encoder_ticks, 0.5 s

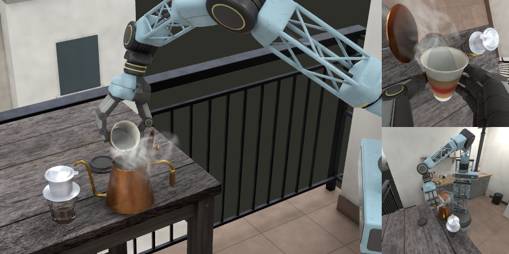R joints -7 54 -43 85 63 69 -83, 821 -157 1174, 15 36 -92, 88 38 29, 62, tips 0 -48 176, 30 39 178, 0 37 178, -30 34 178. Torso joints 740. Camera 316 1315 2062, 18 -86 -49, -98 -21 2
1973,2657,1564,3019,2765,2829,1106,62,0,-48,176,30,39,178,0,37,178,-30,34,178,740

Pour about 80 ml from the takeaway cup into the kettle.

1907,2610,1536,3099,2770,2698,1065,47,0,-40,175,30,34,177,0,32,177,-30,32,177,740
